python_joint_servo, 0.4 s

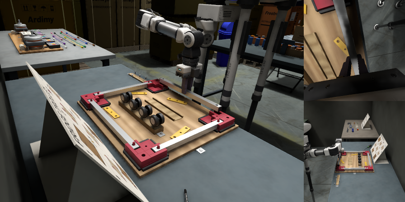R joints 11 104 -90 120 -78 83 4, 508 321 57, 0 0 -100, -97 -26 0, 19. Torso joints 560. Base. Camera 969 1047 420, -34 -83 -45, -93 36 5
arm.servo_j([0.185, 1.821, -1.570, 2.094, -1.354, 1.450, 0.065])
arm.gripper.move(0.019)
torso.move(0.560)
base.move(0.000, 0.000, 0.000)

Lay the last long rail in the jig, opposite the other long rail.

arm.servo_j([0.180, 1.802, -1.605, 2.101, -1.388, 1.428, 0.074])
arm.gripper.move(0.000)
